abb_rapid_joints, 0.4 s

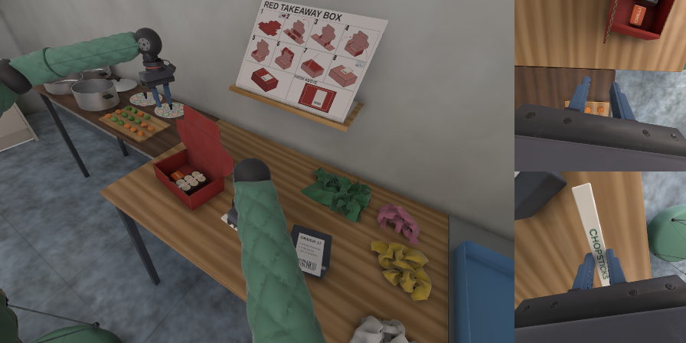R joints 124 59 -117 113 -74 86 -43, 693 -333 909, 0 -1 -100, -100 -5 0, 21. L joints 107 45 -87 89 107 -99 -45, 831 252 1034, 0 -14 -99, -100 3 0, 33. Torso joints 442. Base. Camera 394 -571 1475, 60 45 -66, 66 -75 8
T_ROB_R: MoveAbsJ [124.0,58.9,-117.2,113.5,-74.2,85.9,-43.0], vmax, fine, tool0;
T_ROB_R: g_MoveTo 20.9;
T_ROB_L: MoveAbsJ [106.7,45.3,-86.8,89.1,107.4,-98.9,-44.9], vmax, fine, tool0;
T_ROB_L: g_MoveTo 33.1;
Set_torso [442.3];
Set_base [0.0,0.0,0.0];

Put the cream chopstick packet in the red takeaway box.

T_ROB_R: MoveAbsJ [122.1,48.4,-115.7,112.4,-71.3,81.5,-33.5], vmax, fine, tool0;
T_ROB_R: g_MoveTo 17.6;
Set_base [0.1,0.0,0.0];
